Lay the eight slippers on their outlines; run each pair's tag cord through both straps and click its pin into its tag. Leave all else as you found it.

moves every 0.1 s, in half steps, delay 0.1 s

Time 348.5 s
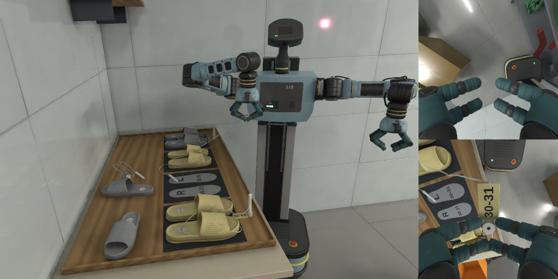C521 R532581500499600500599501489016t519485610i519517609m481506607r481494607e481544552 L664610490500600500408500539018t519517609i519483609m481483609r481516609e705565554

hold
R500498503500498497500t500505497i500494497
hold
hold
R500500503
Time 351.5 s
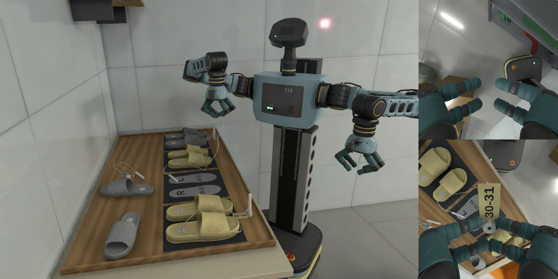C521 R503581513500600500586500449016t519485610i519518609m481506607r481494607e479544584 L611610447500600500437500577018t519517609i519483609m481483609r481516609e677565484

B519519419
B519518421
B517518424
B516517428
R501498504 B515516434
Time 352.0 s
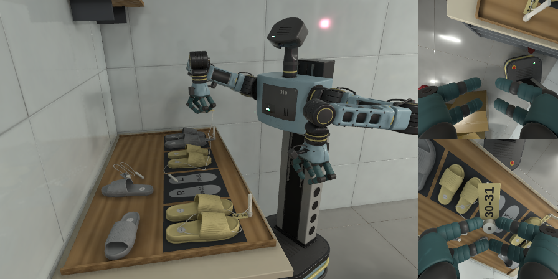C521 R488581528500600500569500428016t519485610i519518609m481506607r481494607e484544604 L575610435500600500460500592018t519517609i519483609m481483609r481516609e645565451

B514514441
B512512448
B510511455
B508509463
B506507473
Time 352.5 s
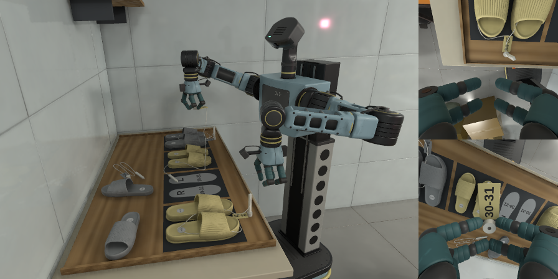C521 R478581544500600500550500414016t519485610i519518609m481506607r481494607e492544618 L540610433500600500483500599018t519517609i519483609m481483609r481516609e616565433

B503504483
B501502492
B500501494
B499503489
B498507479
